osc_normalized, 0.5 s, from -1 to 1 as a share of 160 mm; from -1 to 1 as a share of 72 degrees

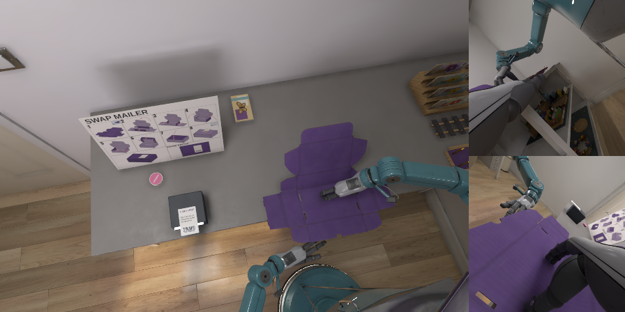R 487 -65 817, 1 2 -100, 13 99 2, 84, tips 15 -3 124, 21 96 126, 4 96 125. L 342 108 707, 12 -53 -84, -18 82 -54, 29, tips 55 -104 74, 27 -143 97, 4 -153 102. Base. Camera 386 373 1812, 34 -11 -93, -31 -95 0

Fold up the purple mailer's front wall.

[0.000, 0.000, 0.000, 0.000, 0.000, 0.000, -0.72, 0.000, 0.000, 0.000, 0.000, 0.000, 0.000, 0.004, 0.015, -0.007, 0.006, 0.001, -0.008, 0.000, 0.000, 0.000, 0.40, 0.000, 0.000, 0.000, 0.000, 0.000, 0.000, 0.000, 0.000, 0.000, 0.000, 0.000, 0.000]
